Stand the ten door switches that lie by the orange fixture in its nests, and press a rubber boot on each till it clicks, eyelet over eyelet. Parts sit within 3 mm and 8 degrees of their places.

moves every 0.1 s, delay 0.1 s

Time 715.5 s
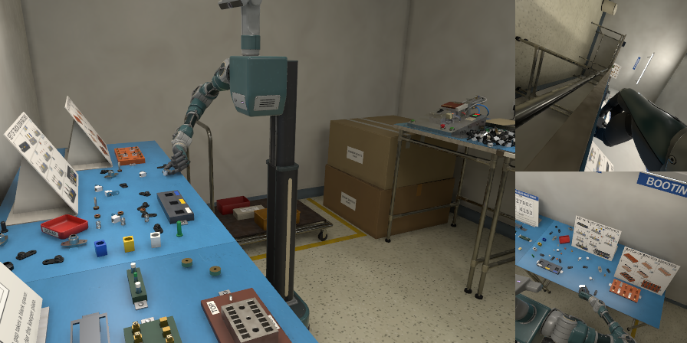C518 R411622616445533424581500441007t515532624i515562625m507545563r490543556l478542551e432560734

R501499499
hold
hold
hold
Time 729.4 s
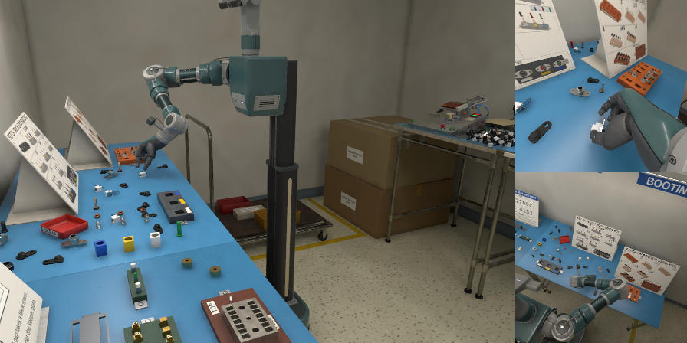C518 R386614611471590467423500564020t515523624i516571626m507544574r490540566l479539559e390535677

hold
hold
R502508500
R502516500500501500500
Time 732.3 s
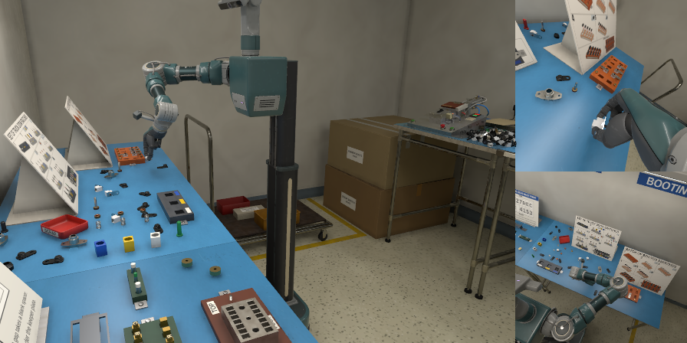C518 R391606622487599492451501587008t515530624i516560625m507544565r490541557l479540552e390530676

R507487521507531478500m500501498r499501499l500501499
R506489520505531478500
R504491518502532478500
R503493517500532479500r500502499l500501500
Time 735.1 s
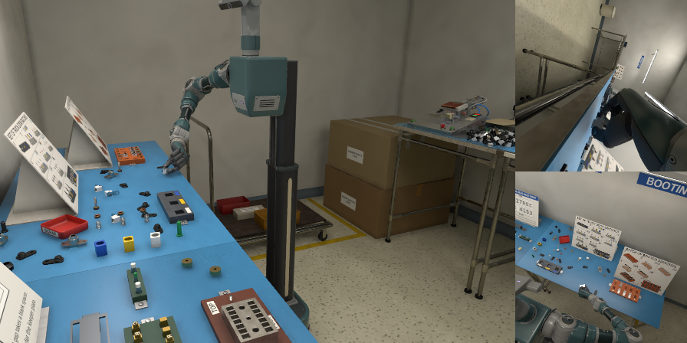C518 R410620616447544427581500441008t516530624i516560625m507545563r490543556l478542551e423550731

hold
R501502499
R501504499
R502505499
R502504500
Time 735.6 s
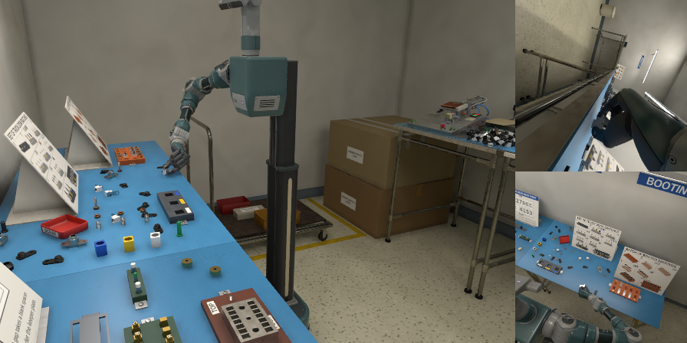C518 R411621616448544427581500441008t516530624i516560625m507545563r490543556l478542551e423551731

R501503500
R501500499
hold
hold
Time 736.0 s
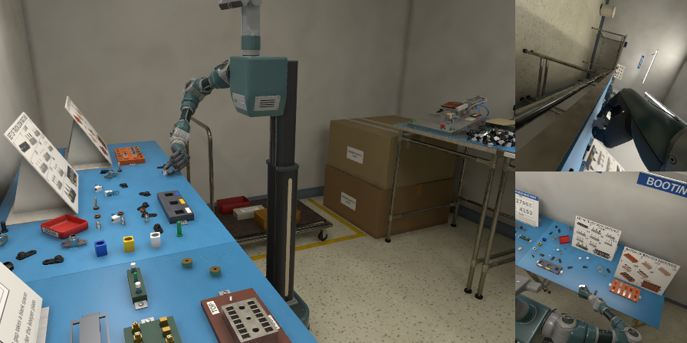C518 R411622616448544427581500441008t515530624i516560625m507545563r490543556l478542551e423552731

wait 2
R501500500
Rt503513497i502488496
Rt501506499i501494499
Rt499500500i500501500
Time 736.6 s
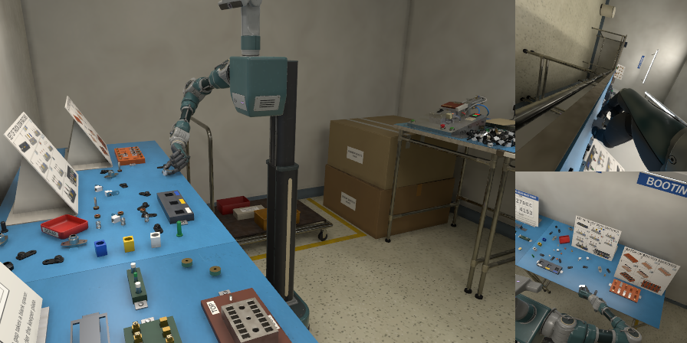C518 R411622616448544427581500442008t516530624i516560625m507545563r490543556l478542551e423552731

Rt500499500
Rt500498500i500501500
Rt501498500i500501500
Rt500496500i500503500
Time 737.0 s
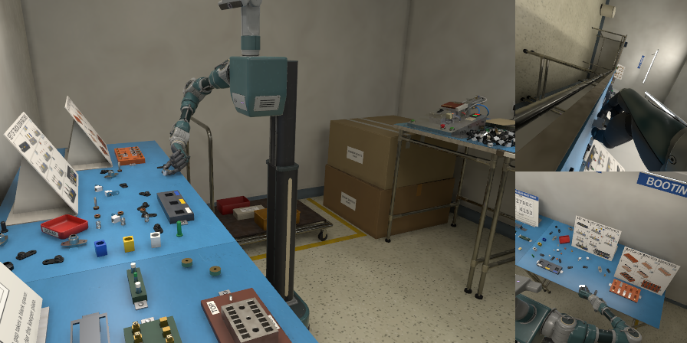C518 R411622616448544427581500441011t515528624i516563626m507545563r490543556l478542551e423552731

Rt500496500i500506500m500499505r500498504l501498503
Rt500498500m500499504r500499503l500499503
Ri499503500m499500506r500498506l500499504
Rm499500506l500499502
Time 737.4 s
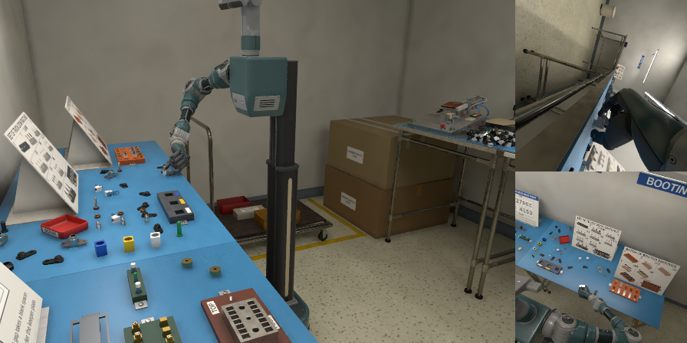C518 R411622616448544427581500441017t515524624i516568626m507544567r490542559l478541554e423552731

R506498505m500499506r500500504l500500502
R511496513m500499504r500500502l500500502
R512492514502500499500m500500502r500500502
R508488508505500497500r500500502l500500502
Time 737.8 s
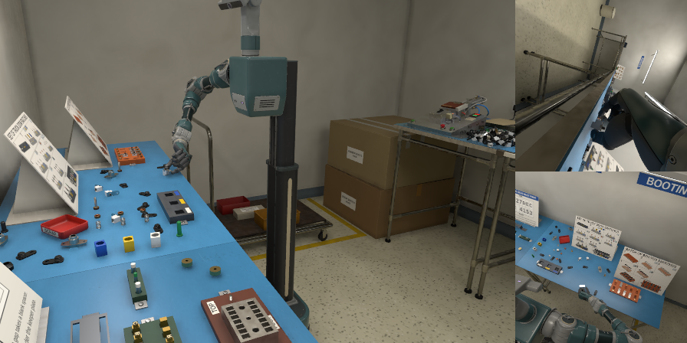C518 R413621619448545427581500441017t515524624i515569626m506543573r490541564l478540557e425550733

R503486502507500495500r500500502l501500501
R502486500507500494500m500500501l501500501
R503485501507500494500r500499501
R502488500507497495500l500499501e489478495
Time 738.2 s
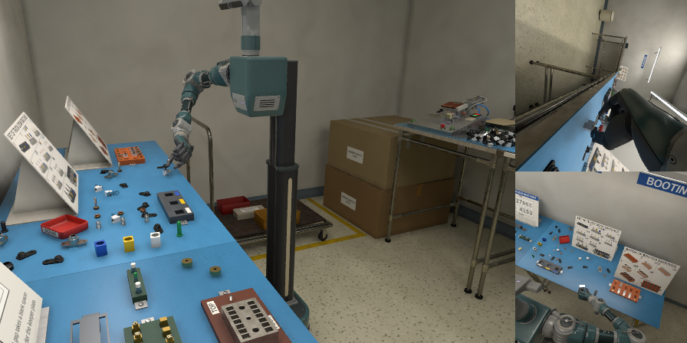C518 R415616621451555432581500442017t515524624i515569626m506543574r490541566l479540558e423542734

R500492499507492496500
R498496498507488496500
R496496496509484495500e478482481
R495495495513477494500e473484472
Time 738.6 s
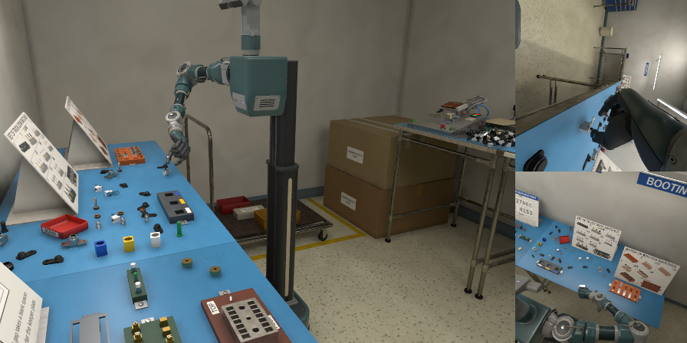C518 R414613621463564433588500452017t515524624i515569626m506543574r490540566l478539559e416532730

R495495494517471494500e468485465
R493494493519469496500e467490458
R494495492520468498500e468495452
R495495492520468500500e470493446
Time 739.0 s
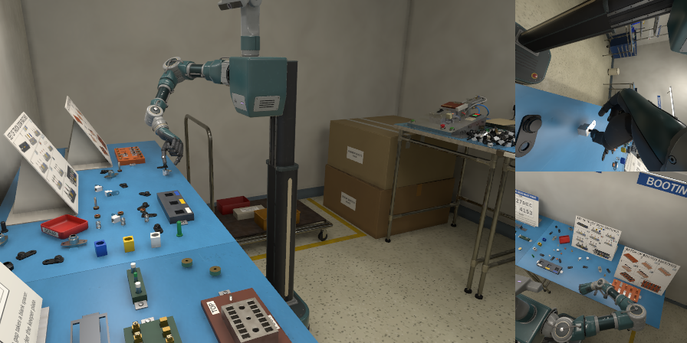C518 R412611619495581442600501492017t515524624i515569626m506543574r490540566l478539559e404527715

R496495491520468503500e472486438
R497495490519469505500
R498495489518469506500
R499497491518469508500
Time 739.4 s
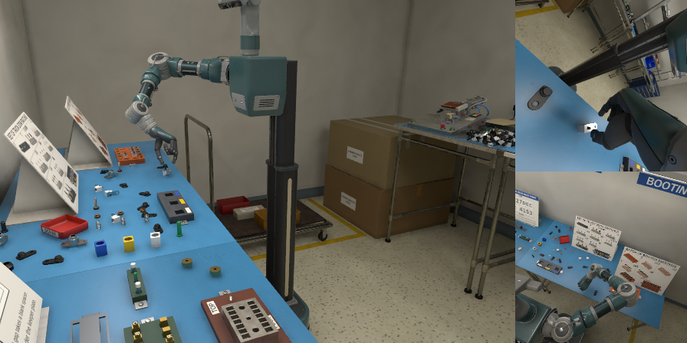C518 R411610617511594469593501537017t515524624i515569626m506543574r490540566l478539559e393521691

R499497492516470510500
R499498493513473511500
R500499494510477510500
R501499496507483508500e502498472
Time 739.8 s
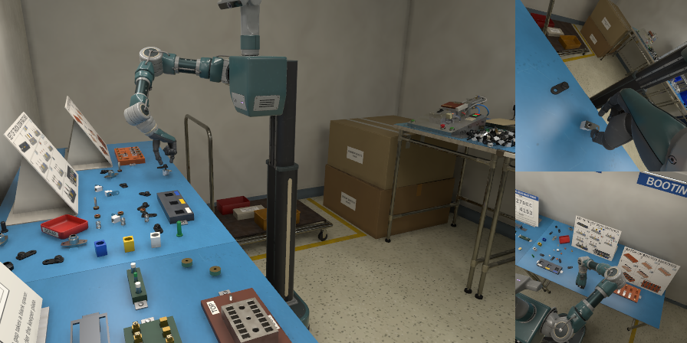C518 R409610615505600493569501572017t515524624i515569626m506543574r490540566l478539559e390516666

R501500497505489505500e501505484
R501504499
R501506499501499501500
R502505500
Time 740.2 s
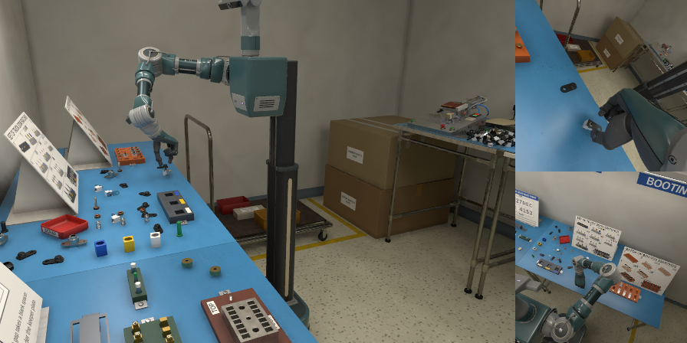C518 R409610614500600500559500581017t515524624i515569626m506543574r490540566l478539559e391516658

hold
R502501499
hold
hold
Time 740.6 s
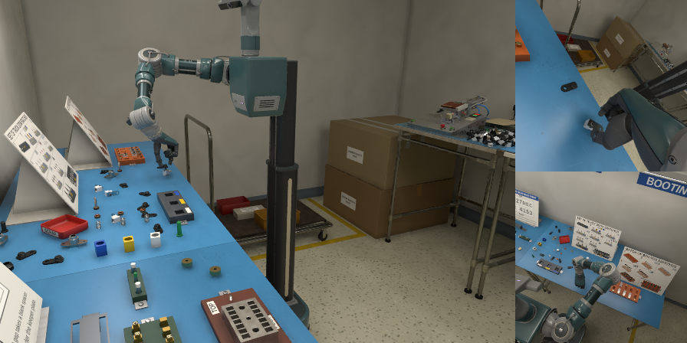C518 R409612614499600500559500581017t515524624i515569626m506543574r490540566l478539559e391517657

hold
R501508500500499500500
R500516500500498499500
R501517500
R501511500
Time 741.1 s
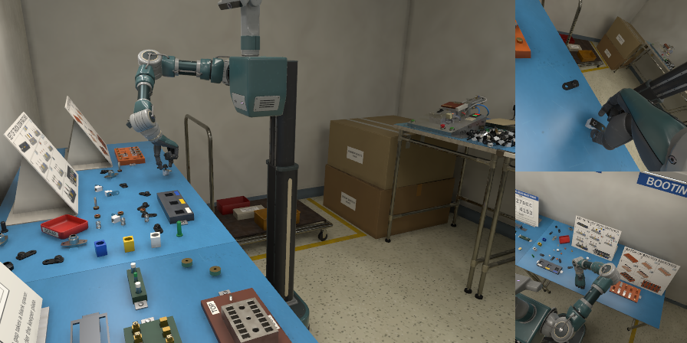C518 R409615614500600500558500582017t515524624i515569626m506543574r490540566l478539559e391519656

hold
R501501500
hold
hold
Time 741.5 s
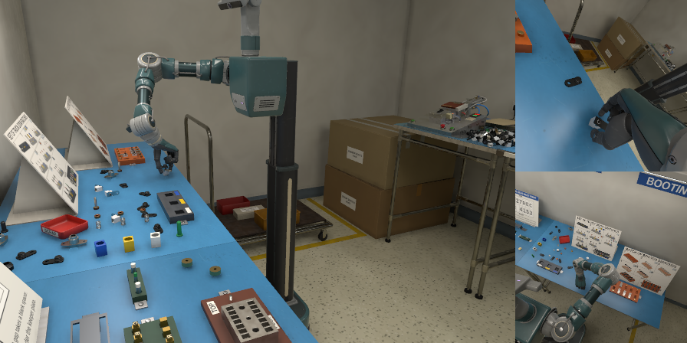C518 R409618614501600500557500582017t515524624i515569626m506543574r490540566l478539559e390521656

hold
Rt500503500i500495499
Rt500505500i501493500
hold
Rt500504500i501495500
Rt500504500i500494500
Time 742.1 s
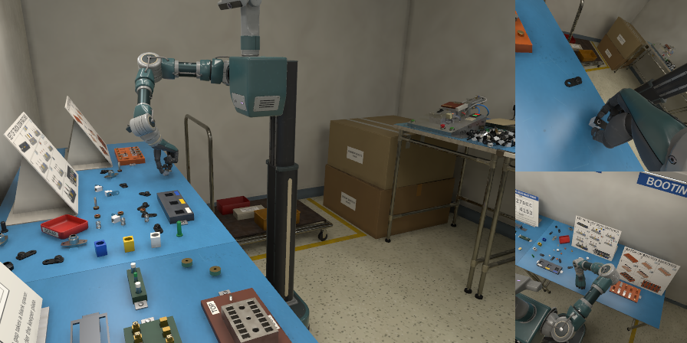C518 R409618614501600500557500582010t515528624i516563626m506543574r490540566l478539559e391521656

Rt500504500i500494500
Rt499504500i500494500
Rt500503499i501495498
Rt501509497i502490496m500500497r500500498l501500499
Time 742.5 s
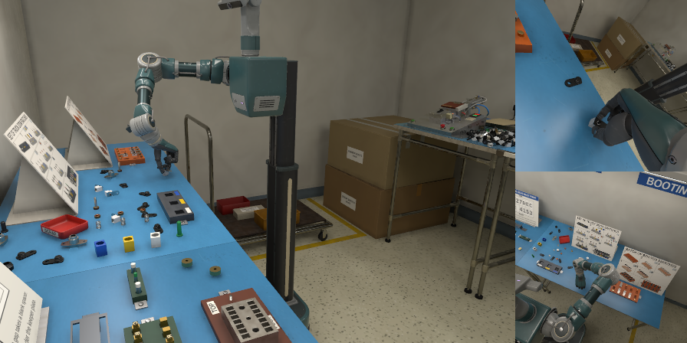C518 R409618614501600500557500582005t515531625i516559627m506543574r490540566l478539559e391521656

Rt502514495i503486494r500500497l501501497
R502498499t502515495i502487495m500500497r500500497
R502488499500500501500t502515496i502486495m500500497r500500497l501500498
R500477502500499501500m500500497r500500497l500500498
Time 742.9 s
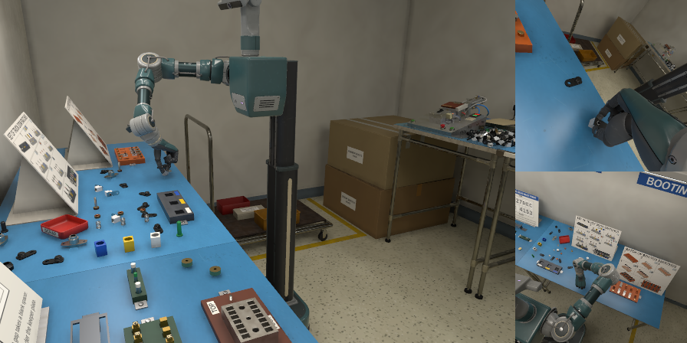C518 R409618614501600500557500582004t515532624i517557625m506543571r490540563l479540557e391521656

R491475514500495501500m500500497r500500497l500500498
R481480528500490500500
R471484542501486500500m500500497r500501497l500501498e499496544
R466486550501483500500e501498550
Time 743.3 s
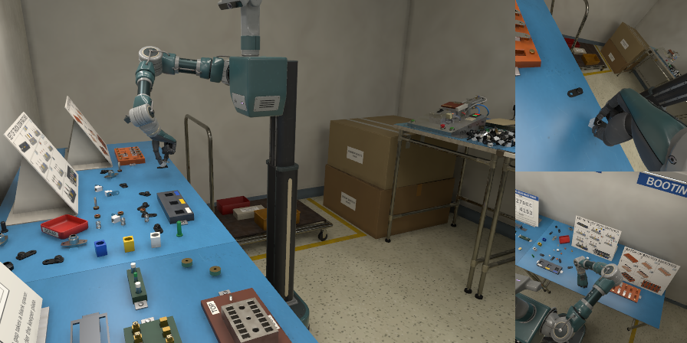C518 R405609620500600500551501586004t515532624i516558626m507544568r490540560l479540554e391515663

R464489553500482500500m500500497r500501497l500501498e505492548
R464490553500482501500e509487544
R464492552501482501500m500501498r500501498l500501498e511498549
R463494553501481501500e513506550
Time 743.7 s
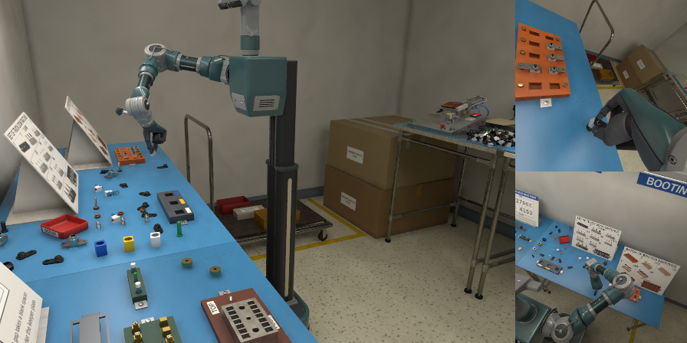C518 R389604642500600499529501596004t515532624i516558626m507544565r490541557l478541552e392511683

R463497554501481501500e516507549
R463498554501481501500m500501499r499502499e519508547
R463500553501481501500e522516548
R462501553500481501500e524520545
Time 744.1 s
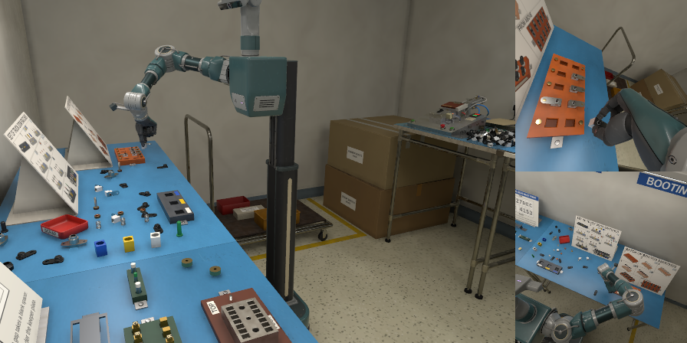C518 R373603664500600499502501600004t515532624i516558626m507545564r490542556l478542551e399514705

R462504554501482501500e526520542
R463506553501482502500e525519535
R467507548501483502500e521514526
R472508541500485501500
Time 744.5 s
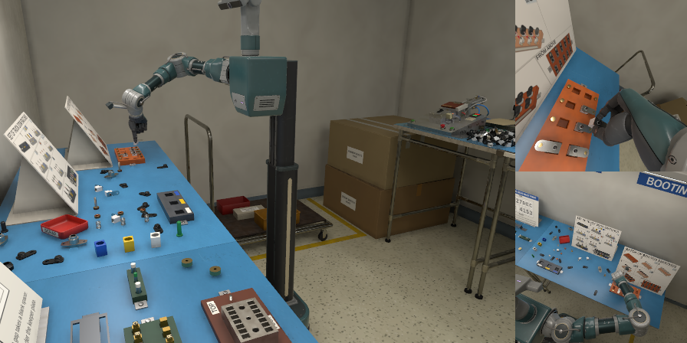C518 R357604687500600500476501597005t515532624i516558626m507546563r490543555l478542551e409522722

R478508531500489501500
R485508521501493501500e507508508
R492509510501496501500e502508503
R498509503
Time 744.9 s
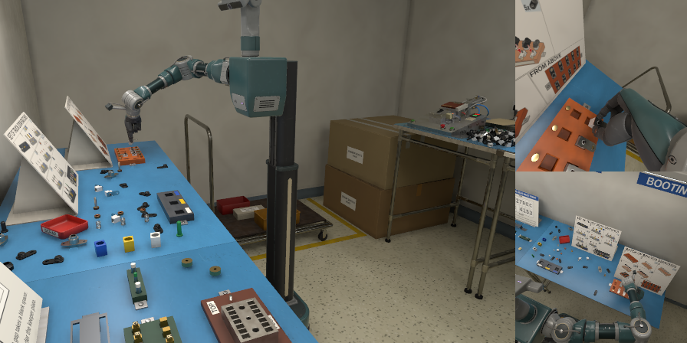C518 R347608701500600500460500592005t515532624i516558626m507546563r490543555l478542551e415525728

R501506499
hold
R501500499
hold
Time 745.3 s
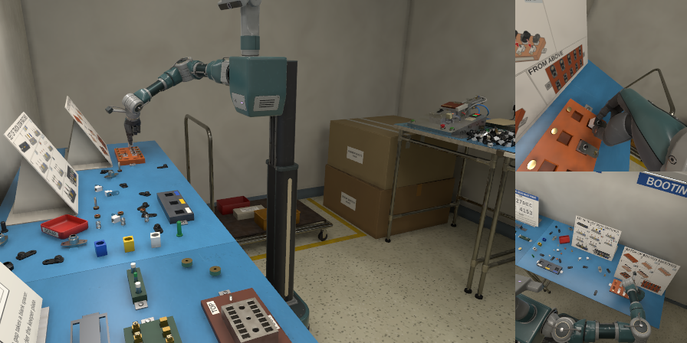C518 R346611701500600500459500591005t515532624i516558626m507546563r490543555l478542551e414526728

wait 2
R502500500500501500500
R502502501501503500500
R502504501502504499500
R502505501502503499500t503514496
R502505500501502499500
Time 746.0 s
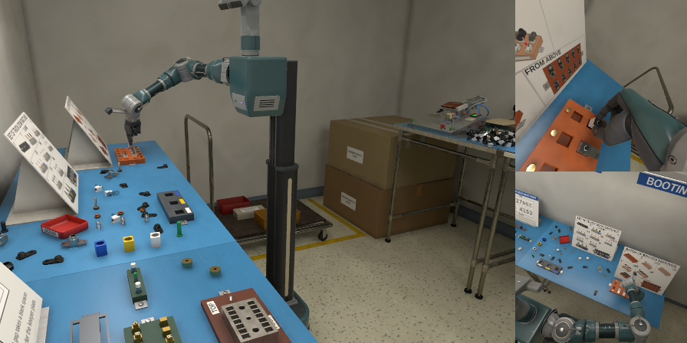C518 R346612702500600501462499593005t515532624i516558626m507546563r490543555l478542551e413526727

R501503500
R500502499
R500502499
R501503499
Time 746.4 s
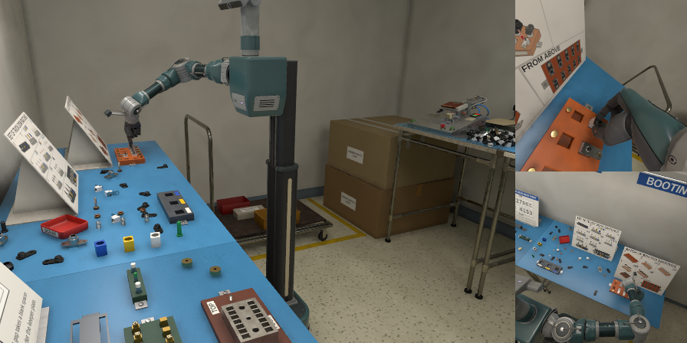C518 R346614702501600502464498593005t516532624i516558626m507546563r490543555l478542551e412527725

R501504500
R502503500
hold
hold
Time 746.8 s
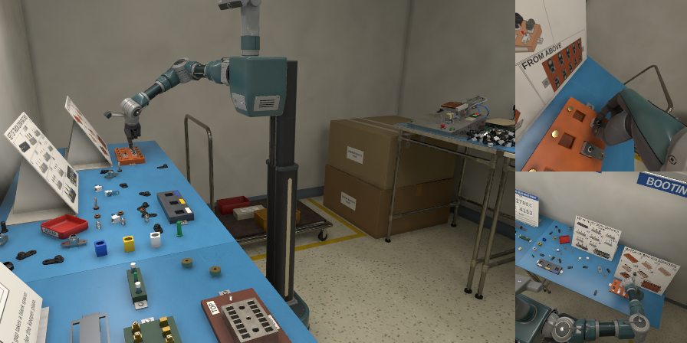C518 R346615702501600502464498593005t516532624i516558626m507546563r490543555l478542551e411527725

hold
Rt501508498i501493498
Rt499500500i500499500
Rt500499500i500501500
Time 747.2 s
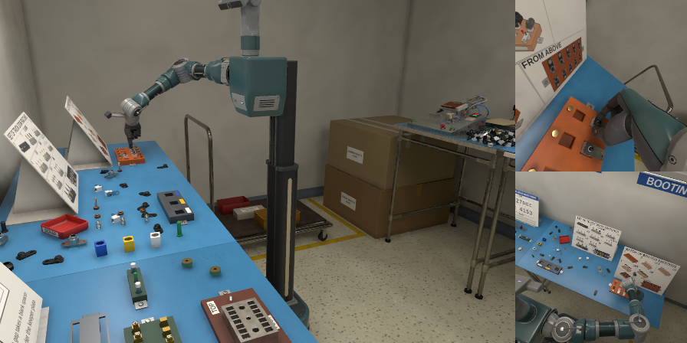C518 R346615702501600502464498593005t516532624i516558626m507546563r490543555l478542551e412527725

Rt500498500i500501500
Rt501498500i500502500
Rt501498500i500503500
Rt500493500i499511499m500498503r500498504l500498503
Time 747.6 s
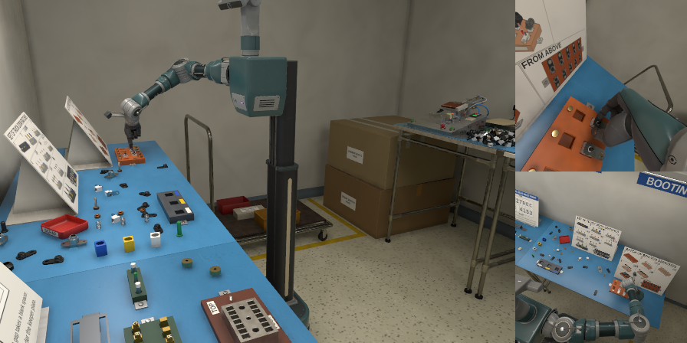C518 R346615702501600502464498593009t516529625i516560626m507546563r490543555l478542551e412527725

Rt499492500i499511500m500499504l500499503
Ri499508500m500499507r500498507l501498506
Rm500500506r500500504l501499503
Rm500500506r500500504
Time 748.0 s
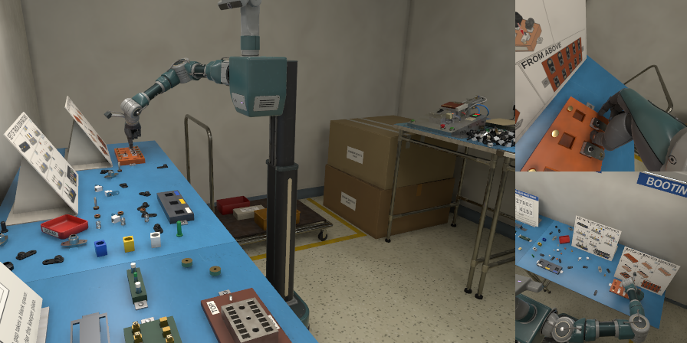C518 R346615702501600502464498593021t515521625i515571626m507544569r490541561l478540555e412527725

Rm500499503l500500502
R501493499m500500502r500500502
R501483500499500500500m500500501r500500502
R503478490498498500500t500501500l501500501
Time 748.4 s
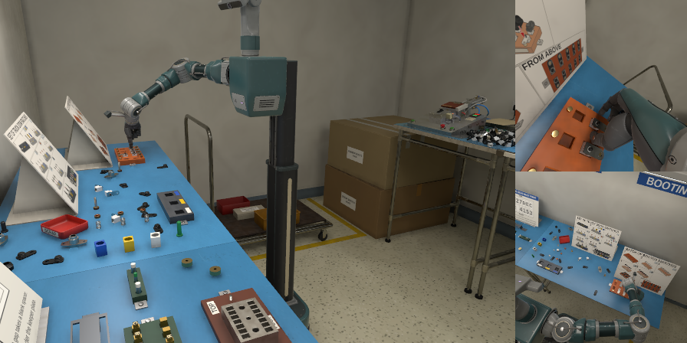C518 R346614702501600502464499593022t515521625i515571626m507543573r490541564l478540558e412527725

R505480473498496502500t500502500r500499501l501500501
R506485454498494503500
R506489441498492504500l500499501
R507491435498491505500e481495477
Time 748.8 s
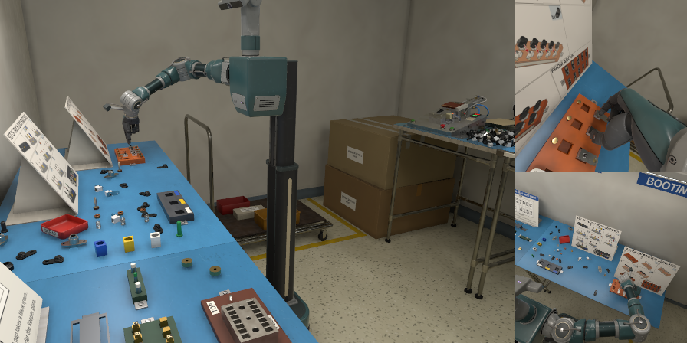C518 R348606689498600499458500591020t515522625i515571626m507543574r490540566l479540559e411525725

R508492434498491505500e478496471
R508494434498491504500e478496468
R508496434497491504500
R507496435496491505500
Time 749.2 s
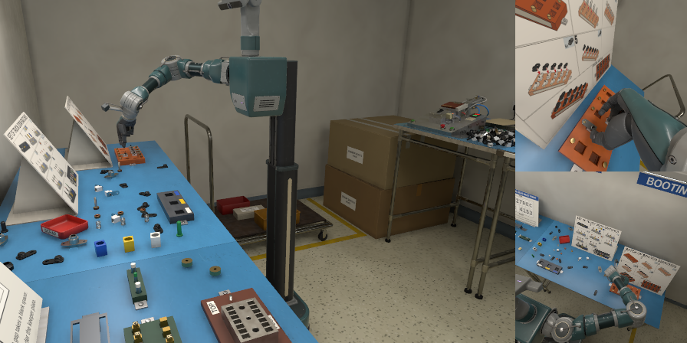C518 R350604661492600495446500584020t515522625i515571626m507543574r490540566l478539559e402524713

R508497436496491504500
R508499438497491504500
R507501440497491504500
R507502441497492504500
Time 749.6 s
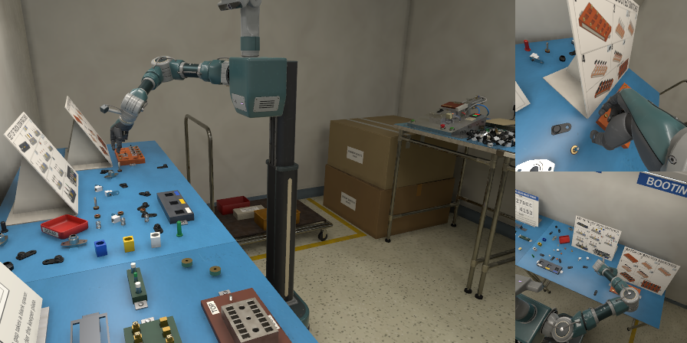C518 R353603634487599489435500576020t515522625i515571626m507543574r490540566l478539559e395525697

R507502438496492504500
R507503436496491504500
R507505435496490504500
R507507435496490504500e498507451
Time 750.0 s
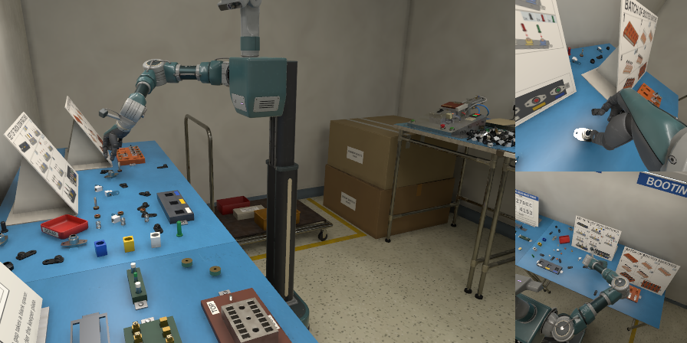C518 R355605608484597483426500568020t515522625i515571626m507543574r490540566l478539559e390527678

R507508435496491503500
R507509439496491503500
R507511446496492503500
R504508457496494503500
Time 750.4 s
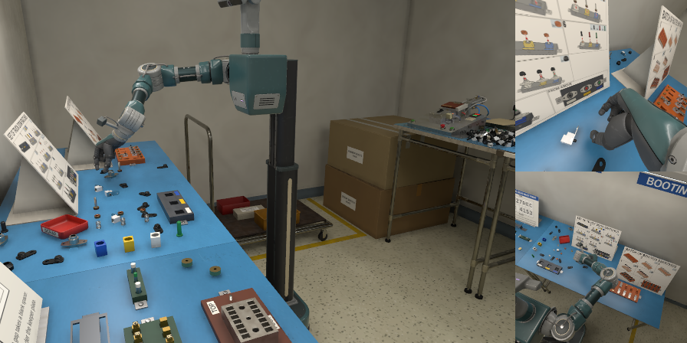C518 R358609581482595475418500557020t515522625i515571626m507543574r490540566l478539559e390531657

R504508469497496502500
R503508481498497501500
R502508492
R501506498
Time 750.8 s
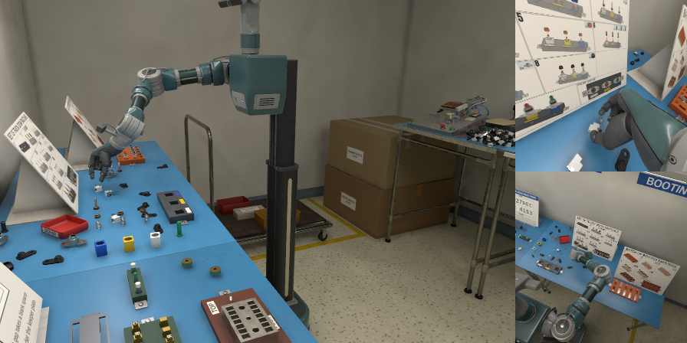C518 R359612569482594471415500553020t515522625i515571626m507543574r490540566l478539559e393535647

R501503500
R501502500
hold
hold
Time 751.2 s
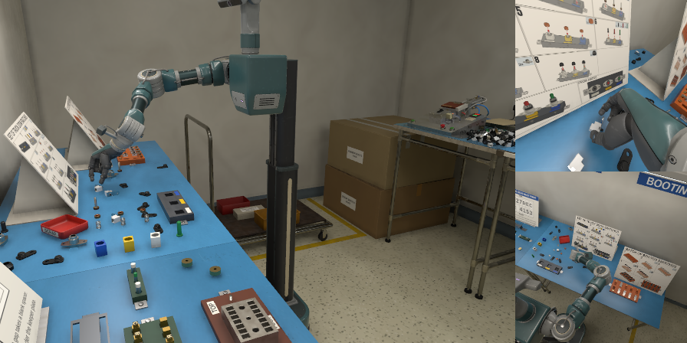C518 R359614569482594471415500553020t515522625i515571626m507543574r490540566l478539559e393536647

hold
R502508500
R502517499
R502518499501500500500
R501511500
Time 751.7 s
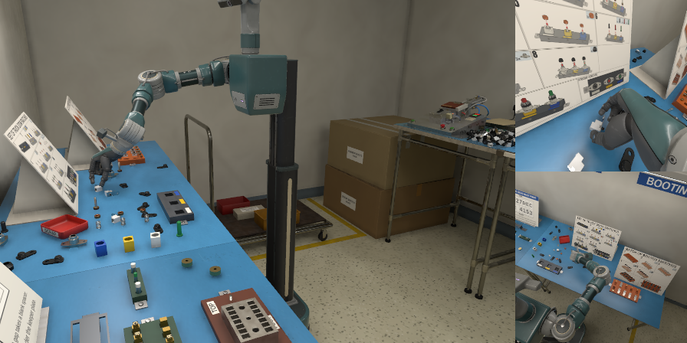C518 R359617569482594471415500553020t515522625i515571626m507543574r490540566l478539559e393539646

R501504500
R501501500
hold
hold
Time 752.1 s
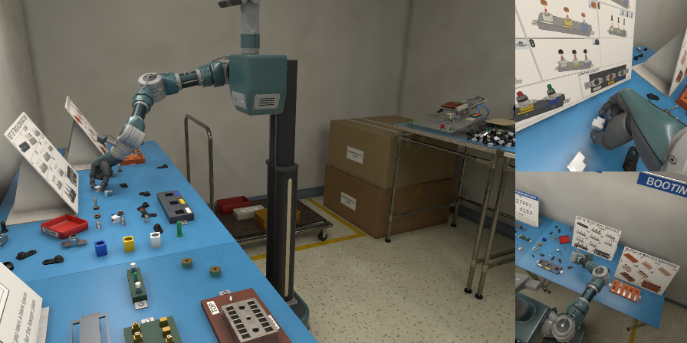C518 R359621569482594471415500553020t515522625i515571626m507543574r490540566l478539559e394540645

Rt500505500i500494500
hold
Rt500505500i500493500
Rt500505500i500493500
Rt500505500i501493500
